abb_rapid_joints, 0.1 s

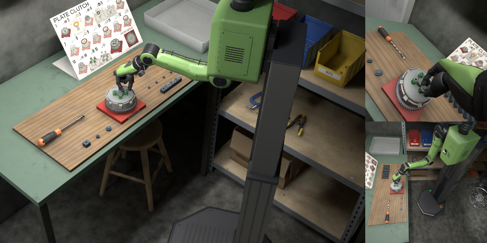R joints 1 5 101 -66 9, 496 -197 971, 0 0 -100, 99 -12 0, 1, tips 6 36 125, 22 58 125, 6 45 76, -10 41 67. Torso joints 928. Base. Camera -66 1321 2317, 15 -71 -69, -97 -24 4
MoveAbsJ [1.3,5.3,101.2,-65.9,8.8], vmax, fine, tool0;
g_MoveTo 0.6;
Set_thumb [6.2,35.8,124.6];
Set_index [22.5,58.1,125.1];
Set_middle [6.4,44.9,76.2];
Set_ring [-10.0,41.1,67.4];
Set_torso [928.5];
Set_base [0.0,0.0,0.0];

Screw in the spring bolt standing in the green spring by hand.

MoveAbsJ [1.3,5.3,101.1,-65.8,8.8], vmax, fine, tool0;
g_MoveTo 0.2;
Set_thumb [8.2,33.8,124.6];
Set_index [21.5,59.1,125.0];
Set_middle [6.4,44.9,75.4];
Set_ring [-10.0,41.1,66.8];
